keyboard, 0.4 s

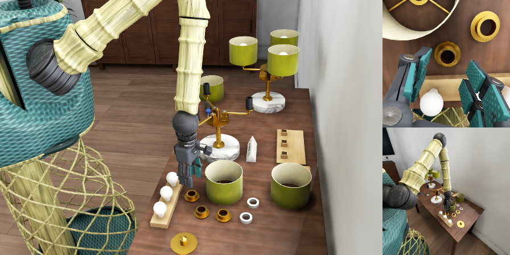R -65 837 992, 0 100 0, -53 0 -85, 52. Base. Camera 937, -4 53 84, 100 7 0

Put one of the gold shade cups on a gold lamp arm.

> f20 s1
